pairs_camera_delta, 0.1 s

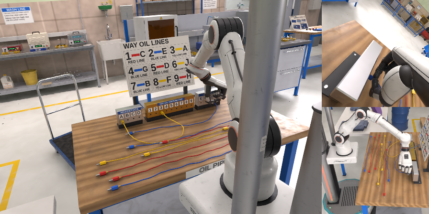R 318 -20 1336, 8 92 39, 90 -23 36, 0, tips 24 57 155, 27 76 157, 9 64 90, -15 61 80, -31 59 73. Base. Camera 590, -6 -91 -41

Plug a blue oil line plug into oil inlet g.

position x=-4 y=-4 z=+7 rotation rx=+0.2 ry=-0.2 rz=-0.1 thumb thumb_x=+2 thumb_y=+9 thumb_z=-5 index index_x=+2 index_y=-9 index_z=-5 middle middle_x=+0 middle_y=+0 middle_z=+1 ring ring_x=+0 ring_y=+0 ring_z=+0 little little_x=+1 little_y=+0 little_z=+0 | base forward=+0 left=+0 turn_left=+0.0
